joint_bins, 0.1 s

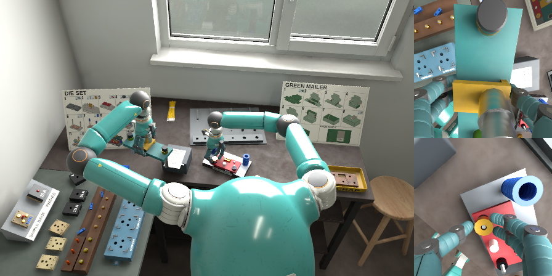R joints 111 28 -82 77 91 -82 124, 522 42 811, -1 0 -100, 62 -78 0, 26, tips 0 -23 145, 12 18 146, -12 22 147. L joints 105 94 -61 110 -73 98 11, 455 334 989, 0 0 -100, 84 -54 0, 65, tips 0 41 145, 12 -41 146, -12 -41 146. Torso joints 395. Base. Camera -543 214 1979, 71 -9 -69, -12 -99 1

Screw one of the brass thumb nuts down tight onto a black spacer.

127 128 129 129 126 126 87 56 128 128 128 128 128 128 128 128 128 128 128 128 128 128 128 128 101 128 128 128 128 128 128 128 128 128 128 128 128 128
